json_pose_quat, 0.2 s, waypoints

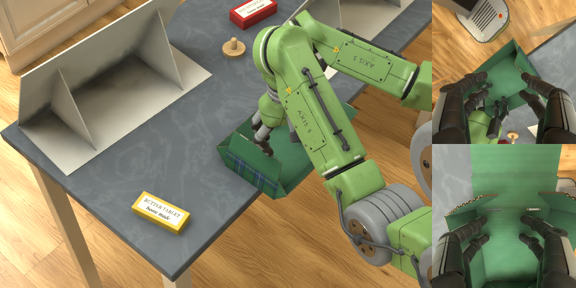R 480 -75 17, 0 0 -100, -100 0 0, 57, tips 19 -36 146, 18 36 146, -18 36 146, -18 -36 147. L 425 37 115, -1 -13 -99, 66 75 -10, 58, tips 18 37 147, 18 -37 146, -18 -37 146, -18 37 147. Base. Camera 32 656 1008, 43 -46 -78, -75 -66 -3
{"right": {"position": [0.480, -0.075, 0.017], "rotation": [0.002, -0.707, 0.708, 0.001], "gripper": 0.057, "thumb": [0.019, -0.036, 0.146], "index": [0.018, 0.036, 0.146], "middle": [-0.018, 0.036, 0.146], "ring": [-0.018, -0.036, 0.147]}, "left": {"position": [0.425, 0.037, 0.115], "rotation": [0.019, 0.351, 0.934, -0.063], "gripper": 0.058, "thumb": [0.018, 0.037, 0.147], "index": [0.018, -0.037, 0.146], "middle": [-0.018, -0.037, 0.146], "ring": [-0.018, 0.037, 0.147]}, "base": [0.000, 0.000, 0.000]}

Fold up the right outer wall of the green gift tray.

{"right": {"position": [0.478, -0.076, 0.008], "rotation": [0.001, -0.706, 0.708, 0.002], "gripper": 0.063, "thumb": [0.019, -0.037, 0.146], "index": [0.018, 0.042, 0.148], "middle": [-0.018, 0.035, 0.147], "ring": [-0.018, -0.036, 0.148]}, "left": {"position": [0.439, 0.041, 0.126], "rotation": [0.012, 0.428, 0.902, -0.052]}}
